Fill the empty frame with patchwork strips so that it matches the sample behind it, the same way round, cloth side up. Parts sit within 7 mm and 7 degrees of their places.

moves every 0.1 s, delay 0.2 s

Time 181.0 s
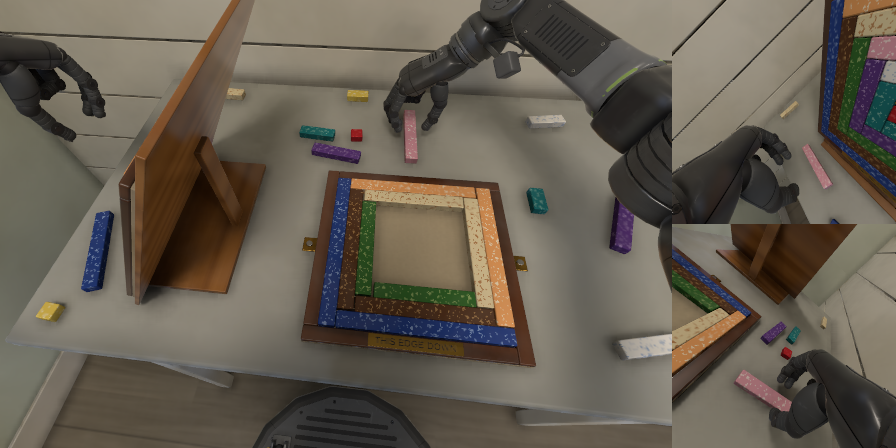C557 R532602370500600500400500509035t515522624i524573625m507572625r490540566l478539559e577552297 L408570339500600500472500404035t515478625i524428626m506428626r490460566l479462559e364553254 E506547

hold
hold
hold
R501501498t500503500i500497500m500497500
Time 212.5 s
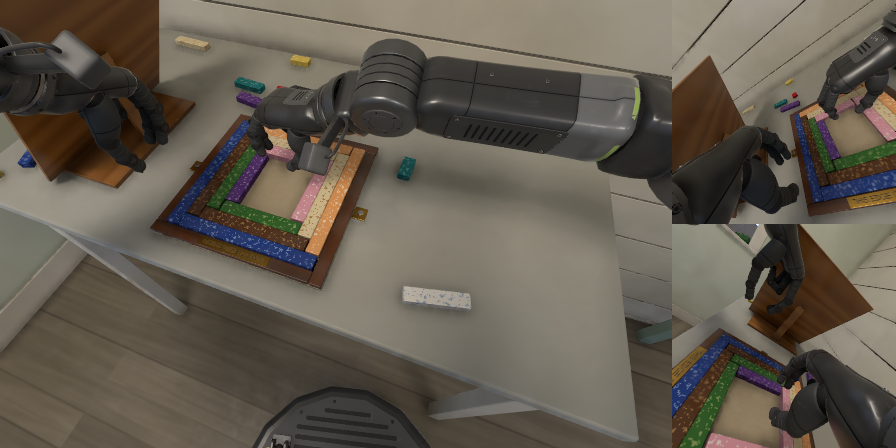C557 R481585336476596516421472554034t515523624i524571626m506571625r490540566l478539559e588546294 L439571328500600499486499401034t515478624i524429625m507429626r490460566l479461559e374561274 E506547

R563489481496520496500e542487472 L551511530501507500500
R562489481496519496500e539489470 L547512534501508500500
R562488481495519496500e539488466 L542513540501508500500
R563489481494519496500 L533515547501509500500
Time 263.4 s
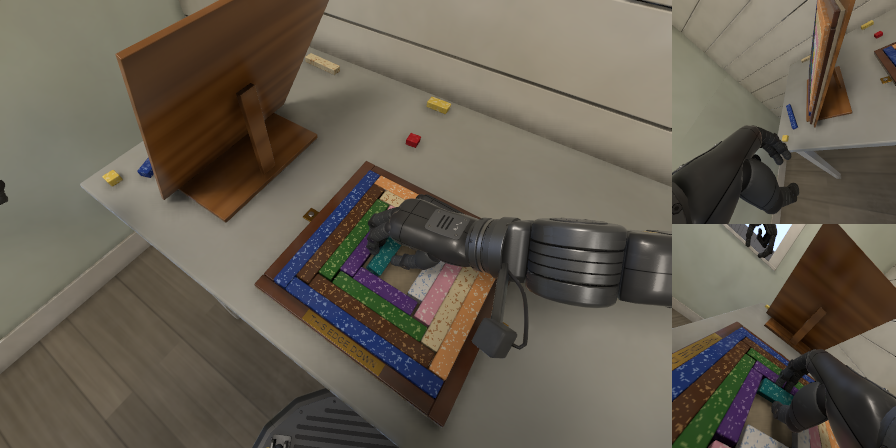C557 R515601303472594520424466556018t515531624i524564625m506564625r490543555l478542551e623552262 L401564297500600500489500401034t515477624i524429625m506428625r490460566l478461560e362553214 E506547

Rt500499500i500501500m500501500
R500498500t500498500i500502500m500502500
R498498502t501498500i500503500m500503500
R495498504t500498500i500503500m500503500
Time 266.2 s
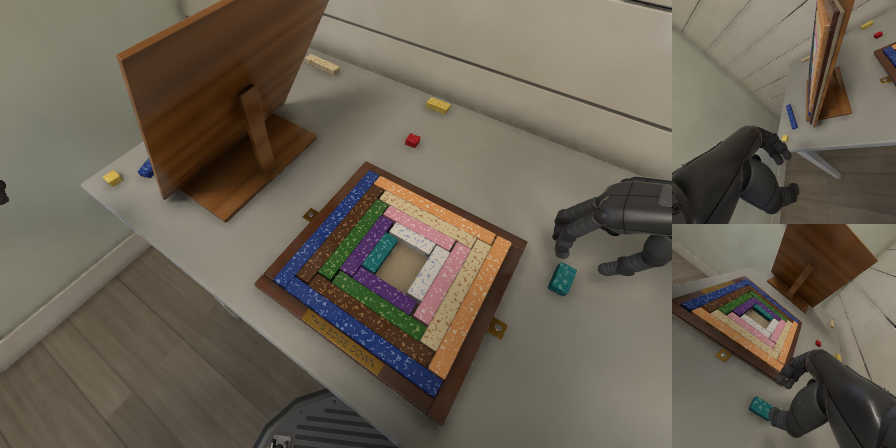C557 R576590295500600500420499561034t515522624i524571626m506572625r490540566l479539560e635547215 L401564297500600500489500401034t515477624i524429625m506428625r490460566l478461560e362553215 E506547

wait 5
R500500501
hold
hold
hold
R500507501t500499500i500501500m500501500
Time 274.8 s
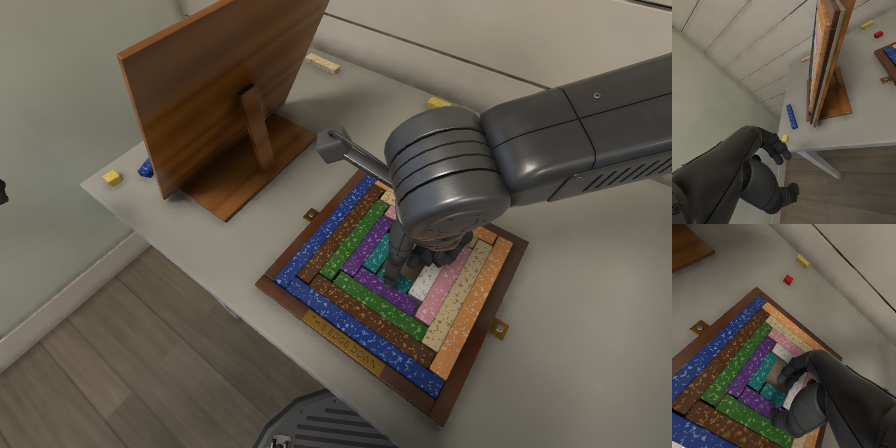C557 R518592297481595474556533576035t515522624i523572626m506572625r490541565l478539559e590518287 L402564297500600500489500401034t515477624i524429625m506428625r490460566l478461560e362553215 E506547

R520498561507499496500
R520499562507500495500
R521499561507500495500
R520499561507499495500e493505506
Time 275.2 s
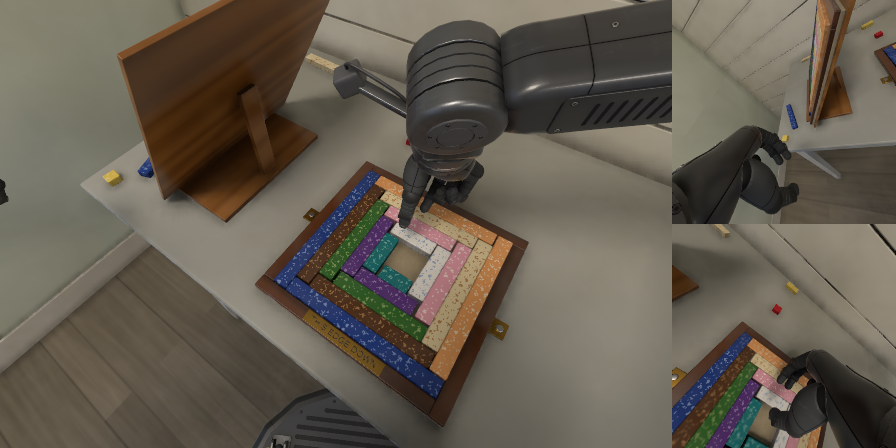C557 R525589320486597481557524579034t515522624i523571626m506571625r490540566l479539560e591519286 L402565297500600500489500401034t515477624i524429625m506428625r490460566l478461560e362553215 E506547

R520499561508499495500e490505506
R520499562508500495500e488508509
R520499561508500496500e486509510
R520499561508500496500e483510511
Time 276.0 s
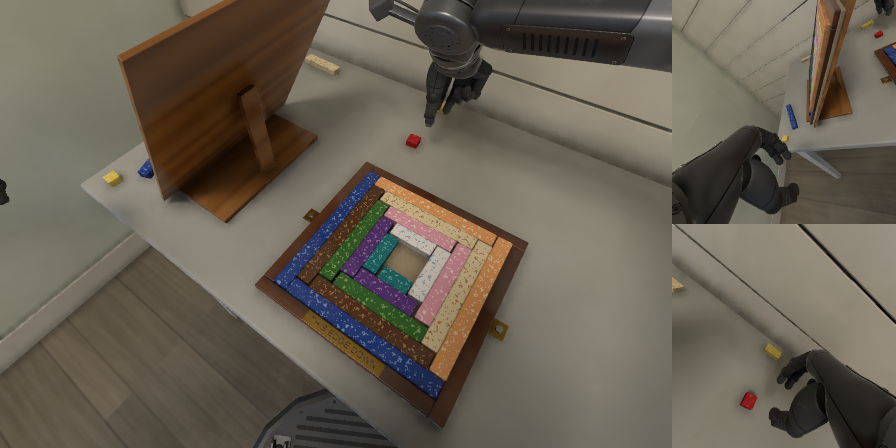C557 R542588371500600498558502582034t515522624i523571626m506571625r490540566l479539560e579526294 L402565297500600500489500401034t515477624i524429625m506428625r490460566l478461560e362554214 E506547

R510506530505499498500
R506507517
R502505506502500499500
hold
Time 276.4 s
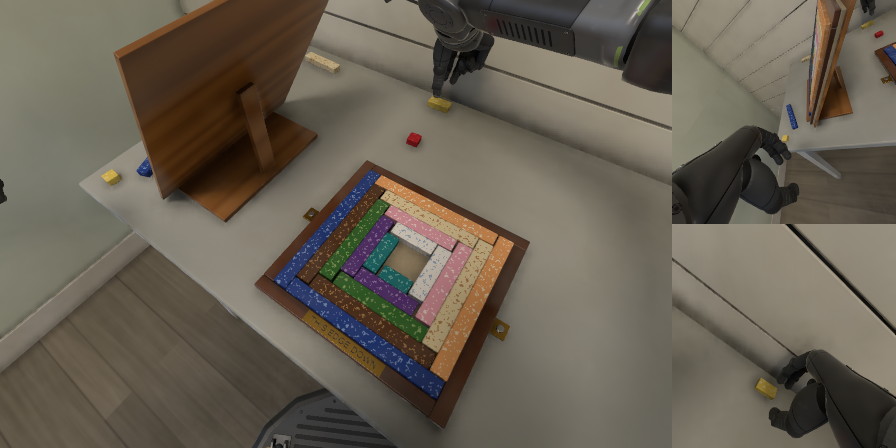C557 R547590387503600504557495582034t515522624i523571626m506571625r490540566l479539560e573532297 L402564296500600500489500401034t515477624i524429625m506428625r490460566l478461560e362553214 E506547

R500500500
hold
hold
R503505503t500502500i500499500m500499500
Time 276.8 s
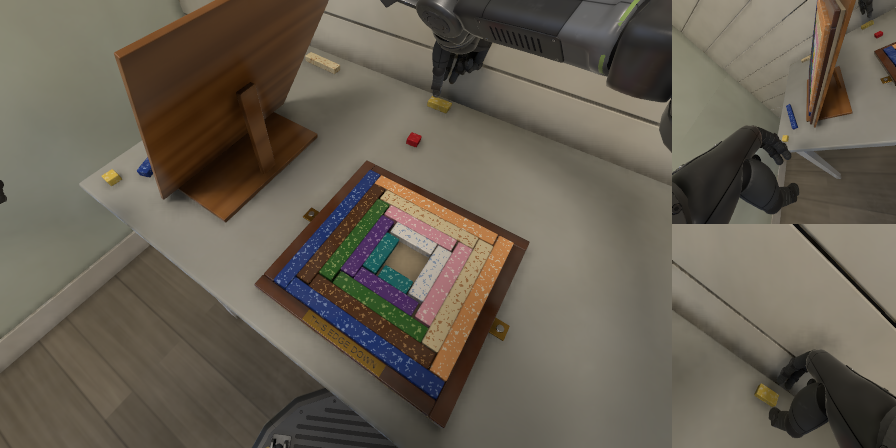C557 R547591388504600505558493581034t515522624i523571626m506571625r490540566l479539560e572532298 L402564296500600500489500401034t515477624i524429625m506428625r490460566l478461560e362553214 E506547

R505512506t500504499i500497499m500498499l500501499
R506521506t500502500i500499500m500499500l500501500
R505524505
R503522502
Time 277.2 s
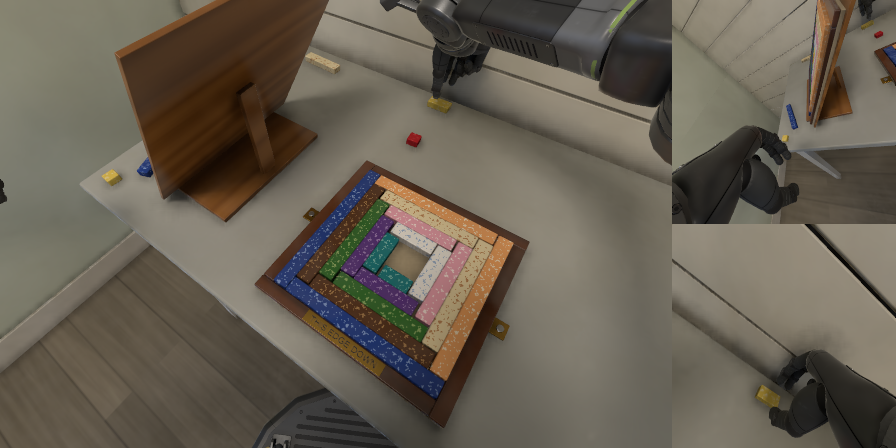C557 R548594390504600505558493581030t515524624i523569625m506570625r490540566l478539559e571536298 L402564296500600500489500401034t515477624i524429625m506428625r490460566l478461560e362553214 E506547

R501514500
R501505499501500500500
hold
hold
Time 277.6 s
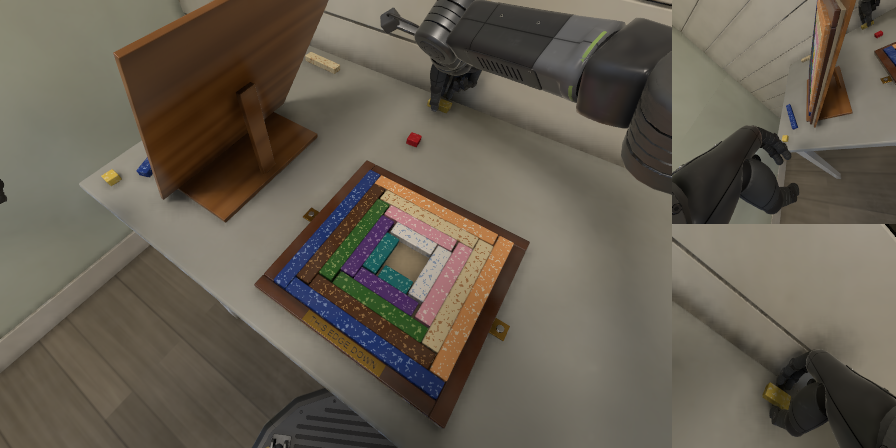C557 R549603391504600505558493582031t515524624i523570626m506570625r490540566l478540560e570540299 L402564296500600500489500401034t515477624i524429625m506428625r490460566l478461560e362553214 E506547

R501499499
Rt500502500i500496500m500497500
R501500499t500504500i500494500m500495500
R501501499t500504500i500494500
R501501499t500504500i500494500m500495500
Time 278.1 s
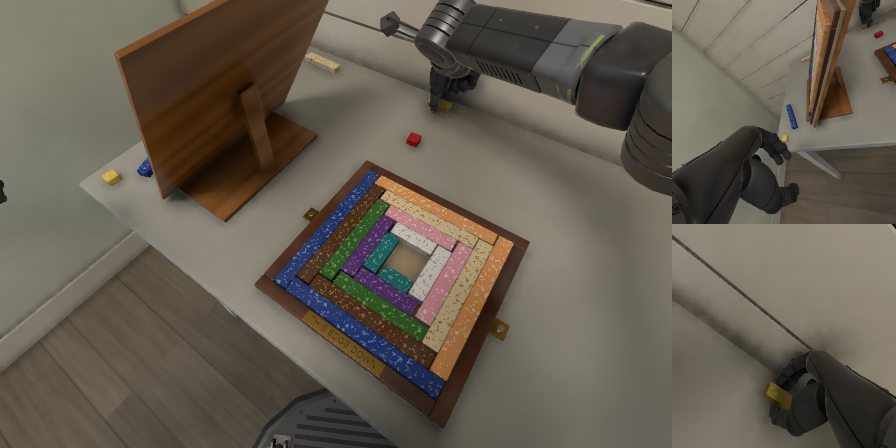C557 R549603391504600506558493581026t515526624i523567626m506567625r490540566l478540560e570540299 L402564296500600500489500401034t515477624i524429625m506428625r490460566l478461560e362553214 E506547

Rt500504500m500495500
Rt500501500i500498500m501500500
Rt500505499i500497499m500499499l501500499
Rt501509497i499495498m500497498r500500497l501500498
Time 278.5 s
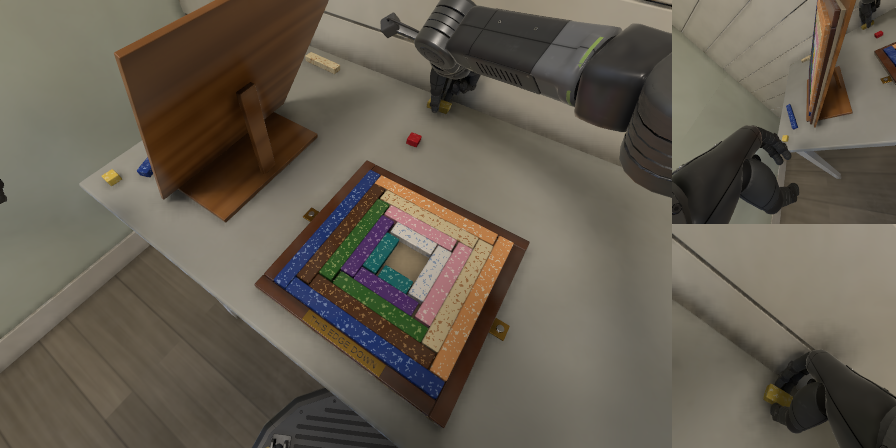C557 R550603391504600506558493581020t515528625i524563626m506564626r490540566l478540560e570541299 L402564296500600500489500401034t515477624i524429625m506428625r490460566l478461560e362553214 E506547

R501498498t501511497i499494498m500495498l501500497
R500492497r500500497
R499483495500499500500t501511497i499493498m500494498r500500497l500500498e503487498
R495471486500495500500r500500497l500500498e513476494
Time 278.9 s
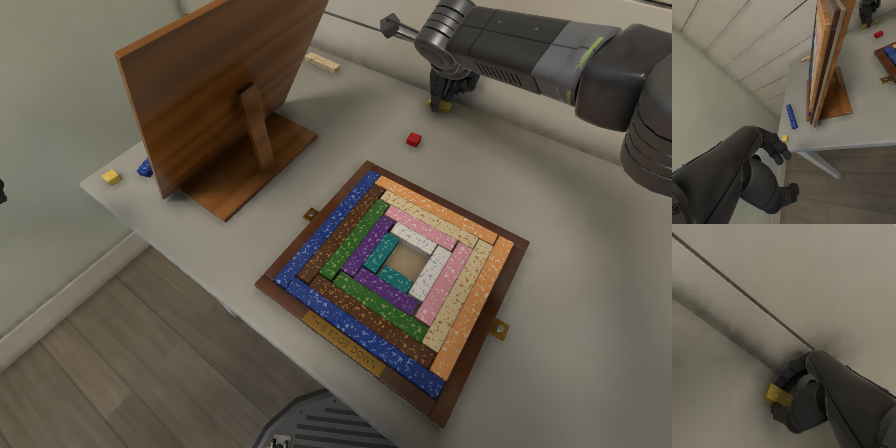C557 R549603391504600506558493581018t515530624i523562626m506564625r490540563l479540557e571540299 L402564296500600500489500401034t515477624i524429625m506428625r490460566l478461560e362553214 E506547

R492465474500491500500l500500498e526469488
R489474460499483501500r500500497l501501498e539472482
R487489449498476501500e547478476
R486497442498472501500r500501497l500501498
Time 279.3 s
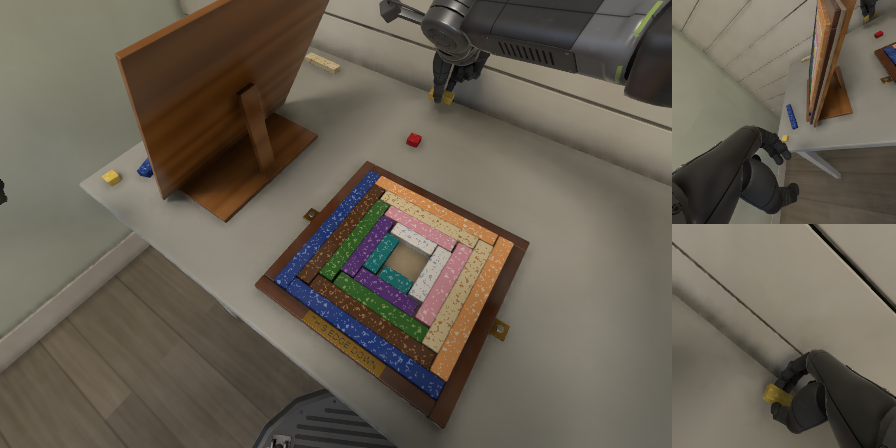C557 R546592382503600506547493588018t515529624i523562626m507563625r490540560l479540555e581529294 L402564296500600500489500401034t515477624i524429625m506428625r490460566l478461560e362553214 E506547

R485500438498470501500
R485499438498469501500e541494472
R485499437498468500500r500501499l500501498e536494472
R484500436498468500500e532497473
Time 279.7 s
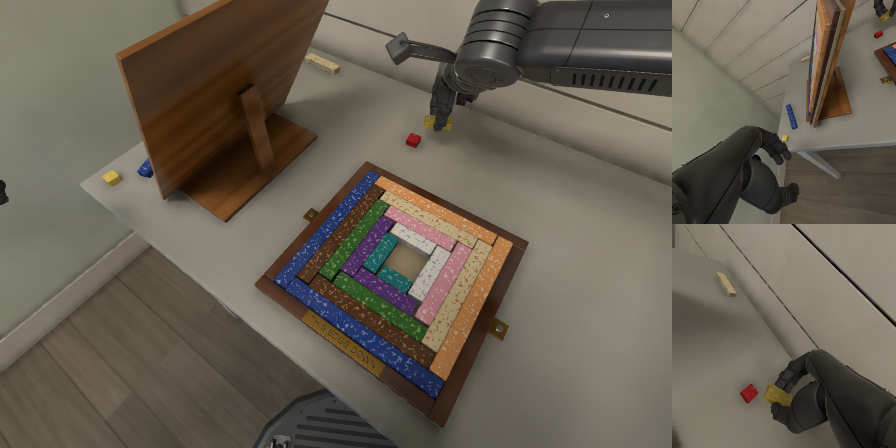C557 R540591358501600505508495600018t515529624i523562626m507563625r490541557l479541553e599525283 L402565297500600500489500401034t515477624i524429625m506428625r490460566l478461560e362553214 E506547

R484501436498468500500e529501475
R484500438498469500500r499501499e525500475
R485500438498469500500e520499477
R485500439498469500500
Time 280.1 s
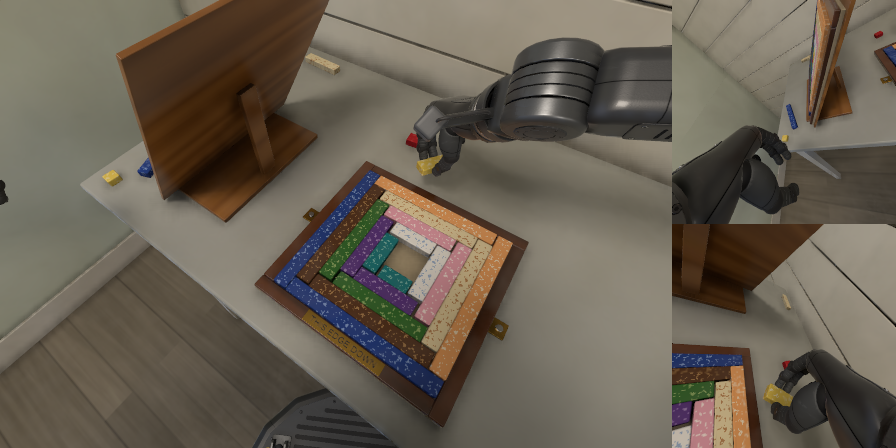C557 R533592332500600503464497593018t515529624i523562626m507563625r490542557l478542551e611524273 L401565297500600500489500401034t515477624i524429625m506428625r490460566l478461560e362553214 E506547

R485501439498469500500
R486503445498472500500
R488506455498477500500e506501493
R492510469499484500500
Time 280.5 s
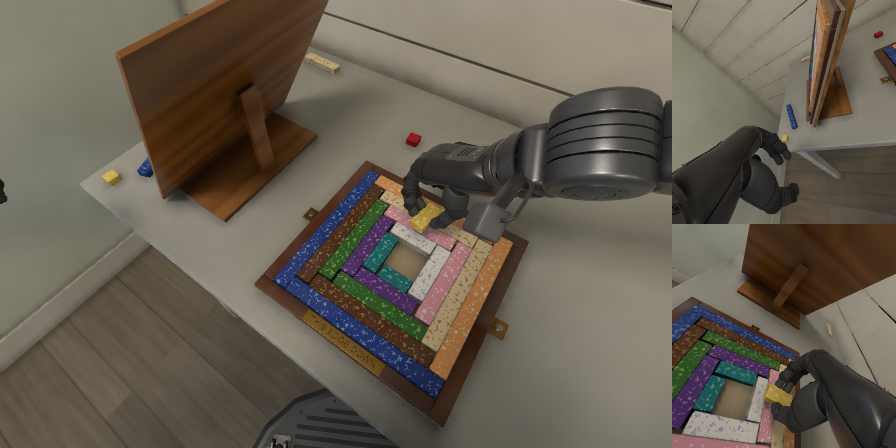C557 R527592308500600501429499571018t515529624i523562626m507563625r490542556l478542551e617525266 L401564297500600500489500401034t515477624i524429625m506428625r490460566l478461560e362553215 E506547

R496511483499491500500
R499508493499496500500
hold
hold
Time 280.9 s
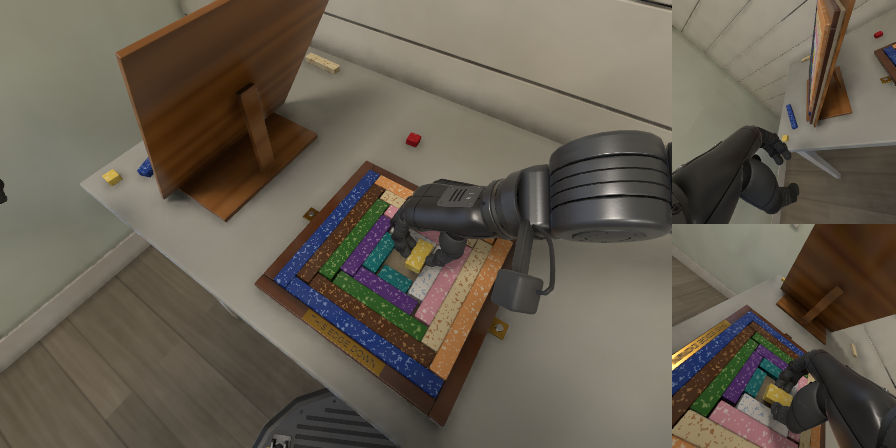C557 R524596300500600500419500559018t515529624i523562626m507563625r490542556l478542551e617526266 L401564297500600500489500401034t515477624i524429625m506428625r490460566l478461560e362553215 E506547

hold
R499502501500501500500
R498505502500502500500
R498506501500502500500
R500505500
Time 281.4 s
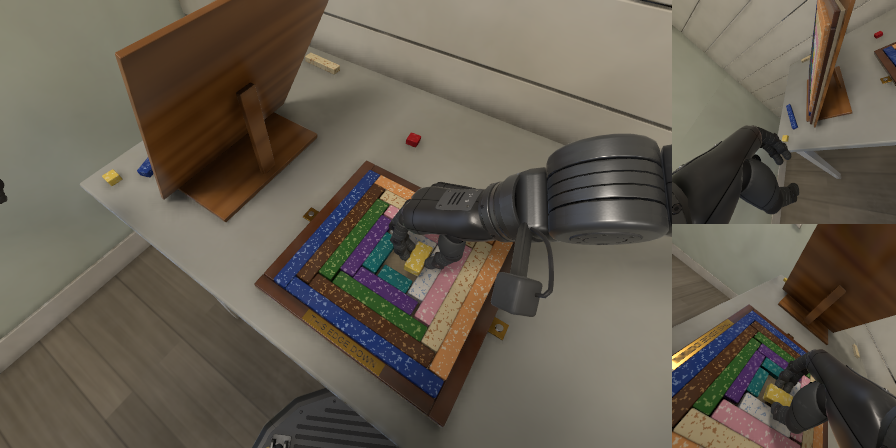C557 R524597300500600500419500559018t515529624i523562626m507563625r490542556l478542551e617527267 L401564297500600500489500401034t515477624i524429625m506428625r490460566l478461560e362553215 E506547

R501504500
R501504500
R501502500
hold
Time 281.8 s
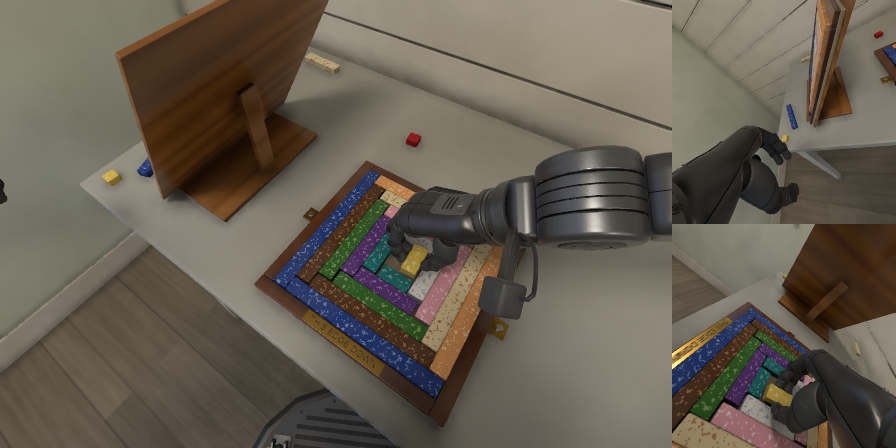C557 R523599300500600500420500560018t515529624i523562626m507563625r490542556l478542551e616528268 L401564297500600500489500401034t515477624i524429625m506428625r490460566l478461560e362553215 E506547

hold
Lt500501501i500498501m500501500
Lt499508502i498490502m499509496
Lt499520502i496479502m499522479
Lt500529499i496471499m500527459
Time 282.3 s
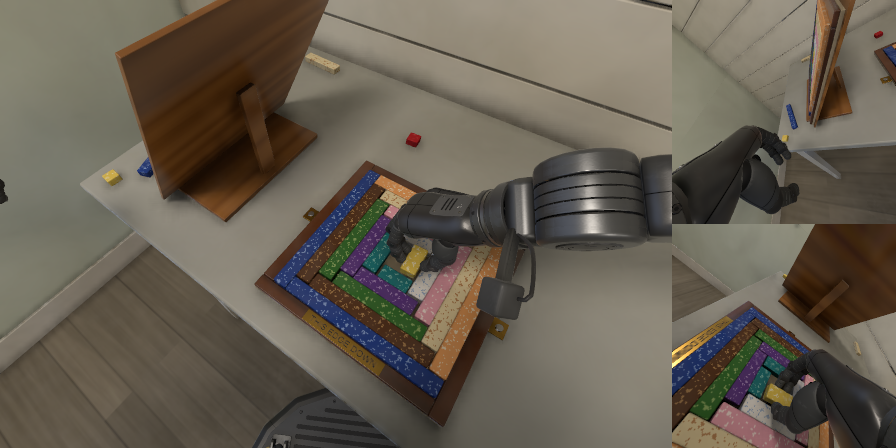C557 R523599300500600500420500560018t515529624i523562626m507563625r490542556l478542551e616528268 L401564297500600500489500401036t515480625i524426626m506430624r490460566l478461560e362553215 E506547

Lt501527497i495477497m501519459
Li495486496m501507474
Lm501500488
Lt500502499m500499494
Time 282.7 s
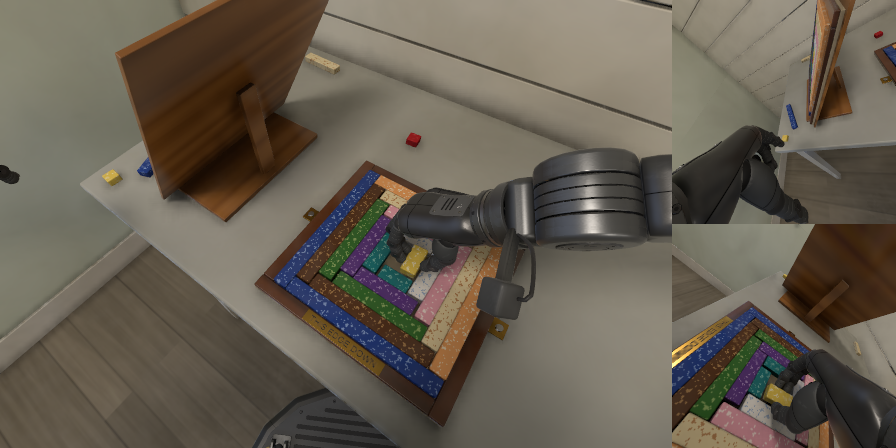C557 R523599300500600500420500560018t515529624i523562626m507563625r490542556l478542551e616528268 L401564297500600500489500401068t515510624i518396625m506457580r490460566l478461560e362553215 E506547

hold
Rt501506499i500497499m500498499 L502501505500498500500t499495501i499505501
Rt499500500i500499500m500499500 L504504515500495500500t499490502i499511501
R501499500t500499500i500501500m500501500 L507510530500490500500t500486501i500511500
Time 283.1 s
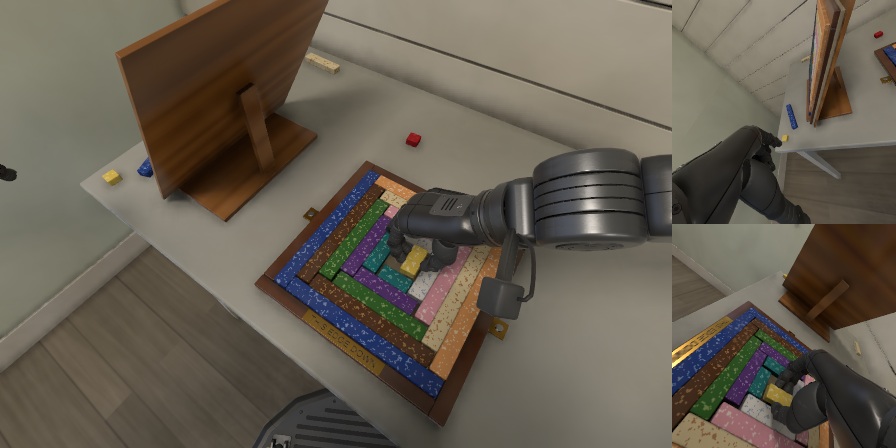C557 R523599300500600500420500560018t515529624i524562626m507563625r490542556l478542551e616528268 L401564297500600500490500400069t515511623i516399625m506456574r490460566l478461560e362553215 E506547

Rt500498500i500502500m500502500 L510515545500484500500t500486497
Rt500498500i500502500m500502500 L512519554500480500500t500489493i500507491
R501499500t500498500i500503500m500503500 L513520559501479501500t500490487i500511484
R501494500t500494500i500507500m500505500r500500503l500499503 L512520559501479501500t501490485i501511483
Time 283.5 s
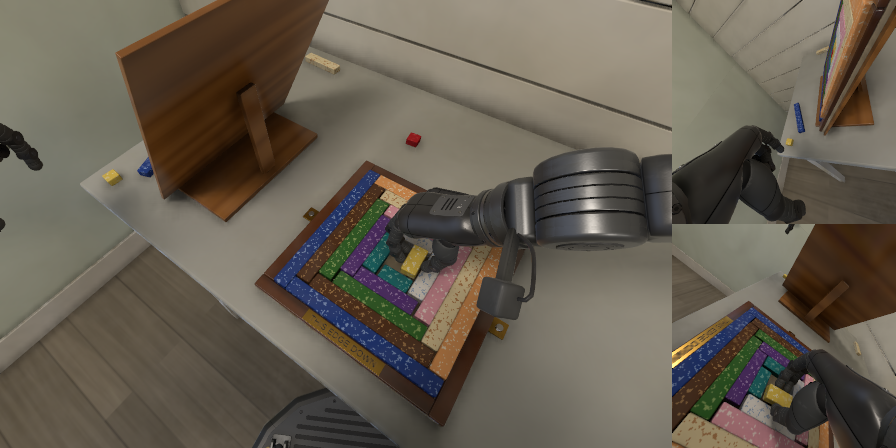C557 R523599300500600500420500560023t515527624i524564626m507565625r490542556l478542551e616528268 L405570313500600499510499401045t515494622i515412624m506456574r490460566l478461560e360547231 E506547

R501485500m500505500r500499504 L512520558501478500500t501489488i501509489
R507475501500502500500t500497500r500498508l501498506 L512520558501478500500t500497496i500499501e518497565
R517467502500505500500l500499503 L512520558501479501500t500495498i500502500m500500499r500500498l500499499e523498562
R533467505500510500500l500500503 L512519558501479501500t501496499i501505499m500500501r500499500l501500500e529500561
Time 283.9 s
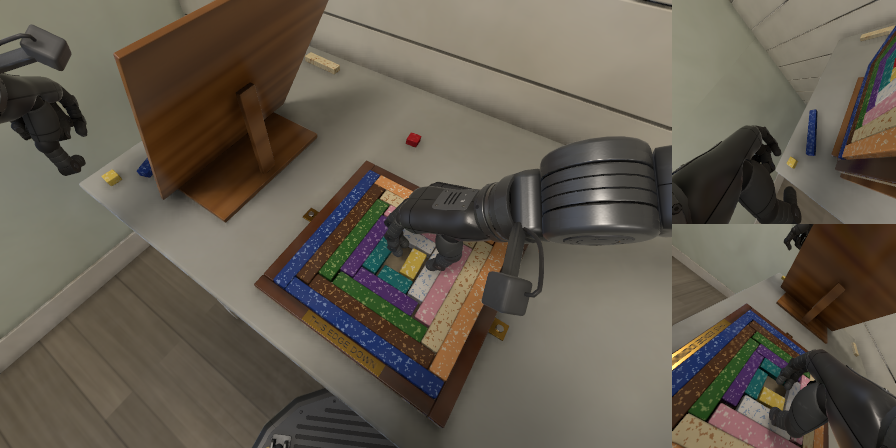C557 R524594300500600500421500561034t515522624i524571626m507571625r490541560l478541554e617525265 L409579337501600499539499408027t516482607i516424608m506456574r490460566l478461560e365545258 E506547

R551474509500514500500r500500502l500500502 L513520558501478501500t500497498i500501498m501500500r500500499e535503560
R562483512500517500500r500500502 L512519554501479501500t500495499i500503498m500500498r500500499l500500498e537504554
R565486513500519500500 L511515546501483501500t500499500i500502500m499500500r500500501l500499500
R565486513500519500500l501500501e518518454 L507511535501487501500t500501500i501504499m499500500r500500501l500499500
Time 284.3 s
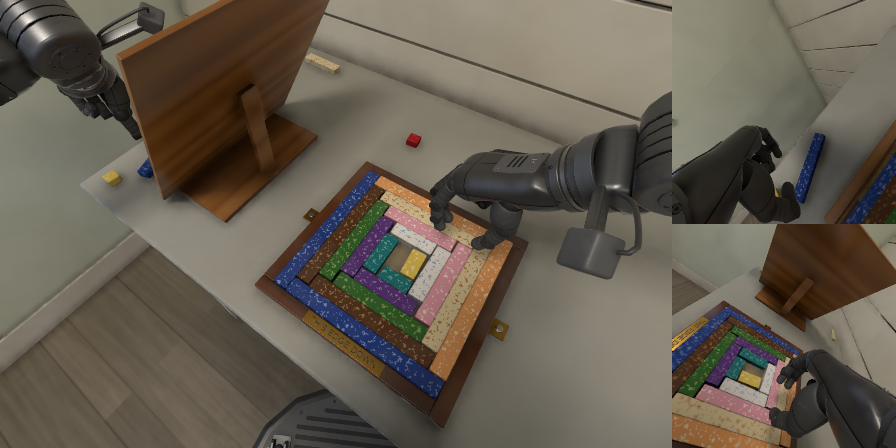C557 R542583304500600500433500574034t515522624i524571626m507571625r490540565l478540558e627526247 L414588361500600499564499423023t516479606i516425608m507456574r490460565l479461559e378546282 E506547

R564485513500519500500 L504507523501491500500t501500500i501505499m500500499r500500499l500500499
R564485513500519499500 L501503513501494500500t500501500i500501500m501500501r500500501l500501501
R564486513500519499500l500499501 L500501505t500499500
R564486514500519499500 Li500498501r500500501
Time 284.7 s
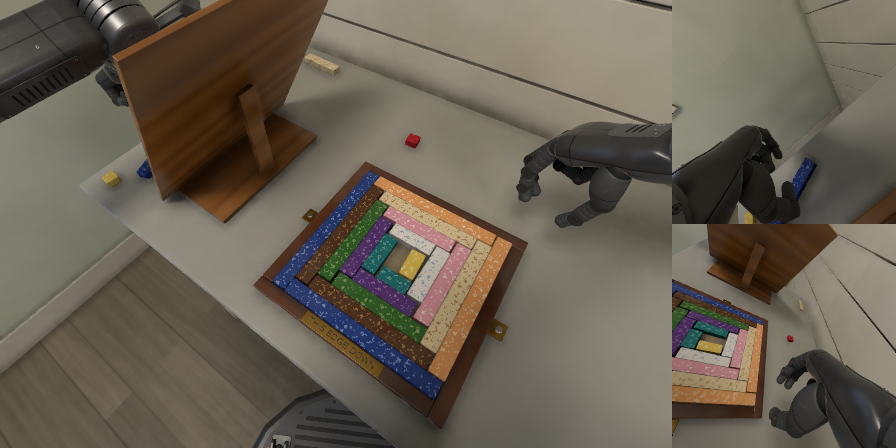C557 R569578310499600500456499590034t515522624i524571626m507571625r490540566l479540559e633535230 L416592372500600499575499433020t517478606i517431607m506456573r490460565l479461558e387547292 E506547

R565486514500519499500 Li500499500
R560487512500518499500 Li500499500
R553488511500515499500
R541490509500512499500
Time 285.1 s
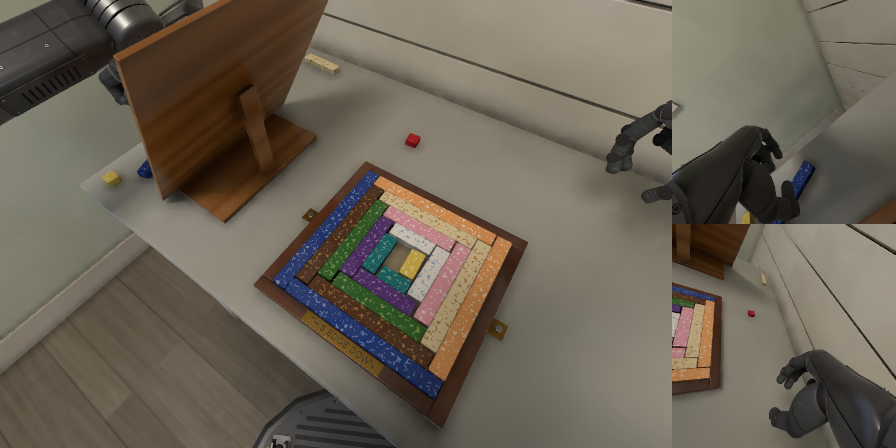C557 R594573315499600500480500598034t515522624i524571626m507571625r490540566l478539559e634540222 L416592373500600500575500434020t516478606i517429608m507456575r490460566l478461560e387547292 E506547

R528493506500508499500
R515496503500505499500
R505497501
hold
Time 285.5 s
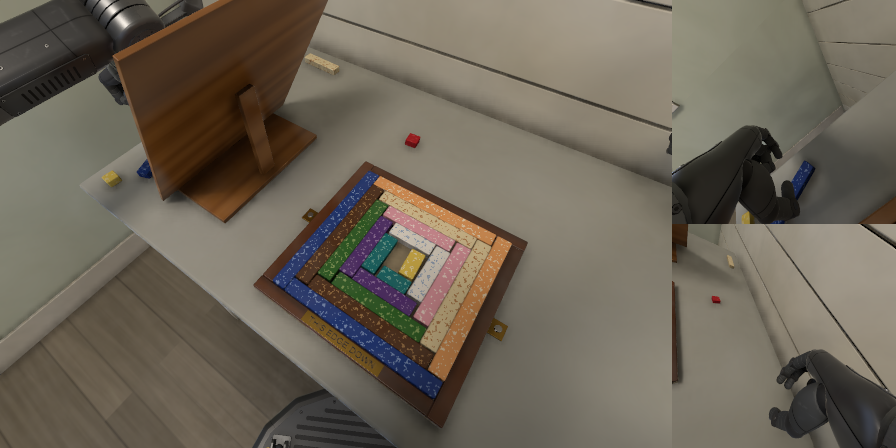C557 R607570318499600500493500600034t515522624i524571626m507571625r490540566l478539559e634541222 L416592372500600500575500434020t516478606i517428608m507456575r490460566l478461560e387547292 E506547

hold
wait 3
R498498499 L498499500
hold
hold
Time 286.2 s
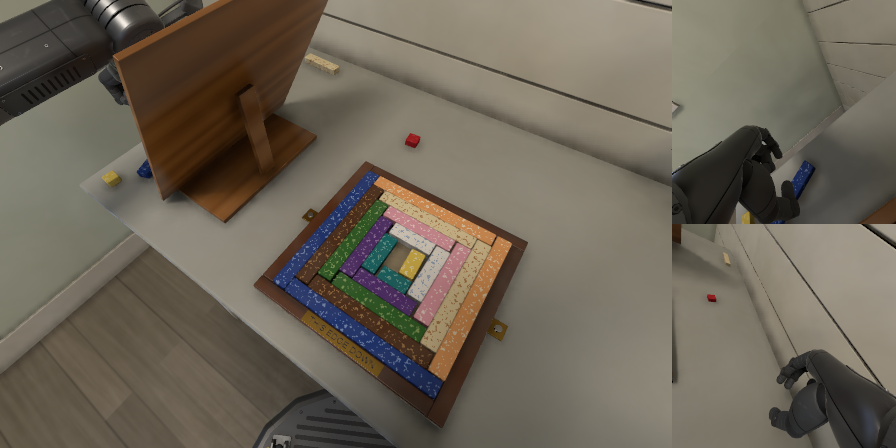C557 R608570318500600500493500600034t515522624i524571626m507571625r490540566l478539559e634541222 L416592372500600500575500434020t516478606i517428608m507456575r490460566l478461560e387547292 E506547

hold
B499501500
B492505500
B480512500
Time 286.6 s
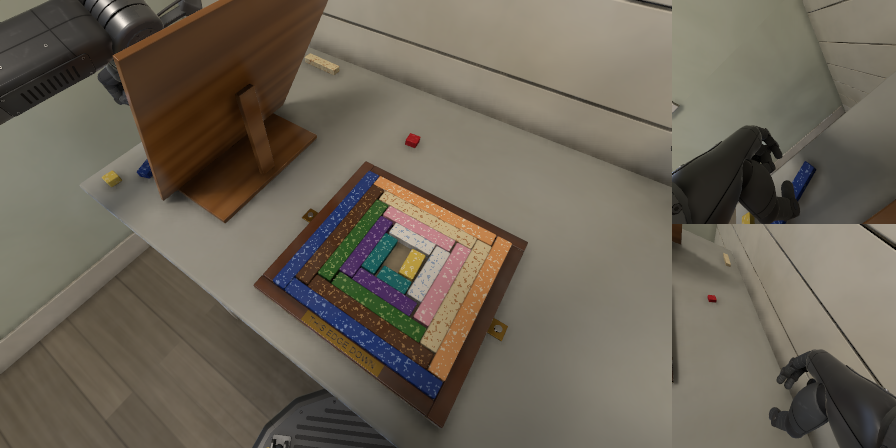C557 R607570318500600500493500600034t515522624i524571626m507571625r490540566l478539559e634541222 L416592373500600500575500434020t516478606i517428608m507456575r490460566l478461560e387547292 E506547

B467520500
L496497495 B456526500
B451529500
B452528501
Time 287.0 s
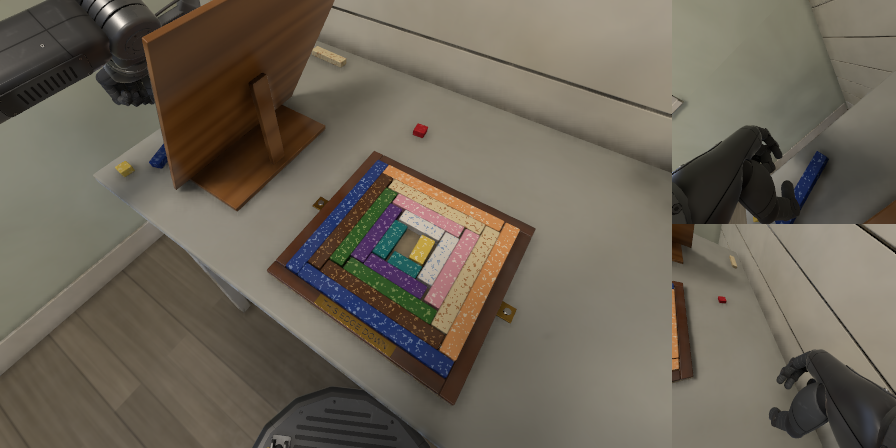C557 R607570317500600500493500600034t515522624i524571626m507571625r490540566l478539559e634541220 L415592372500600500575500434020t516478606i517428608m507456575r490460566l478461560e386547290 E506547

B461524501
B472517500
B486509499
hold
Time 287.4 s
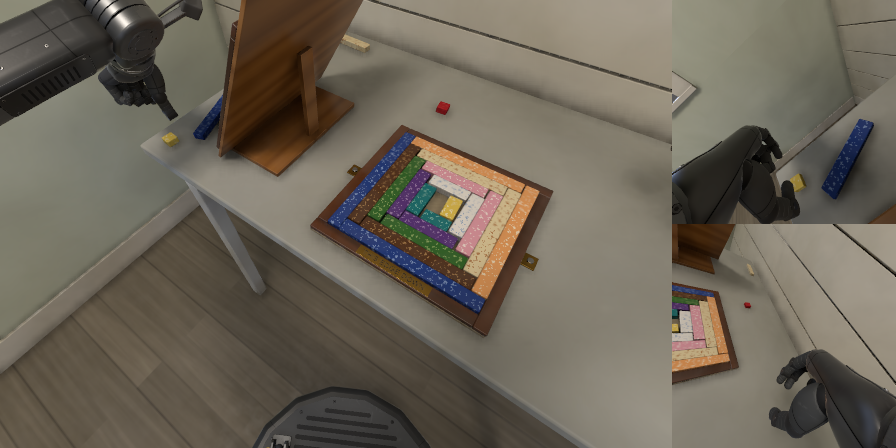C557 R608570319500600500493500600034t515522624i524571626m507571625r490540566l478539559e635541223 L416592373500600500575500434020t516478606i517428608m507456575r490460566l478461560e388548294 E506547

hold
hold
hold
hold
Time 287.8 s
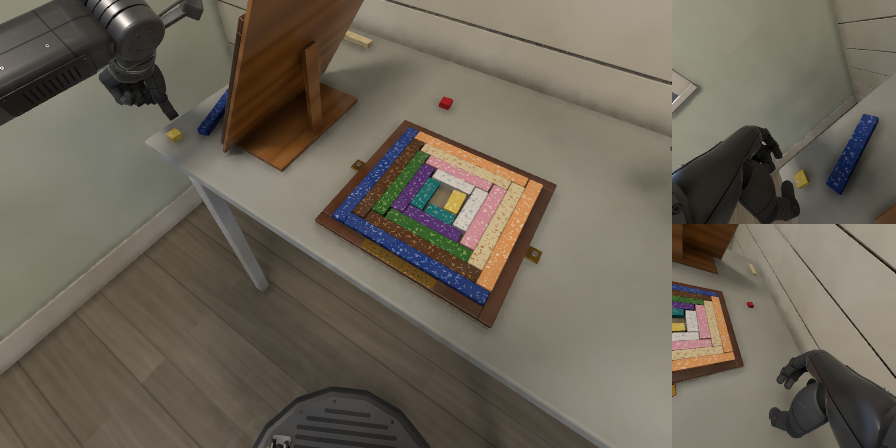C557 R607570318500600500493500600034t515522624i524571626m507571625r490540566l478539559e634540222 L416593373500600500575500434020t516478606i517428608m507456575r490460566l478461560e387547292 E506547

hold
hold
hold
L499508499
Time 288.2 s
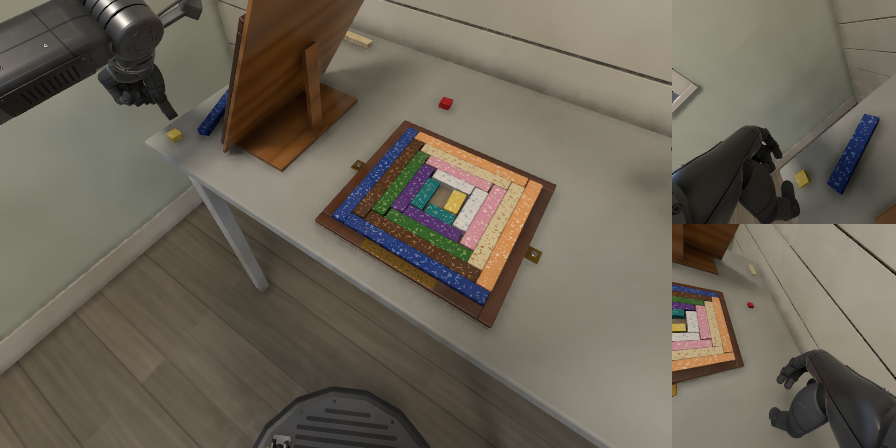C557 R607570318500600500493500600034t515522624i524571626m507571625r490540566l478539559e634541222 L416592373500600500575500434020t516478606i517428608m507456575r490460566l478461560e387547292 E506547

L499517498
L498527498
L498530498
L498526498
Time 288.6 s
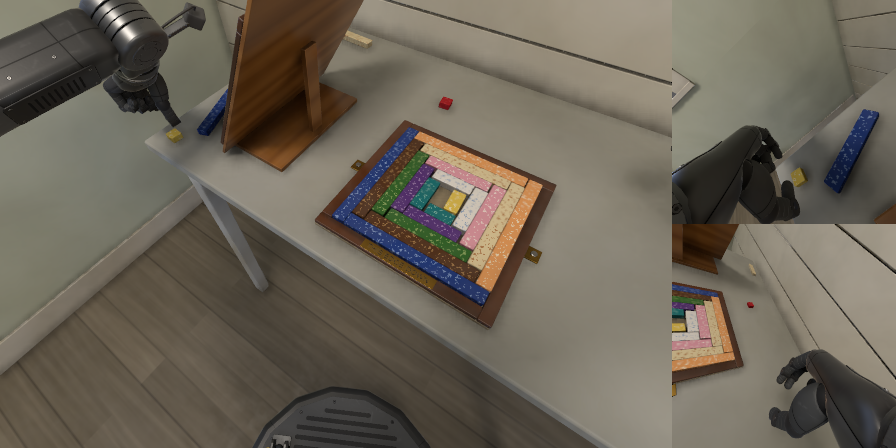C557 R607570318500600500493500600034t515522624i524571626m507571625r490540566l478539559e634541222 L415598372500600500575500434020t516478606i517428608m507456575r490460566l478461560e387550292 E506547

L499516499
L499506499
hold
hold
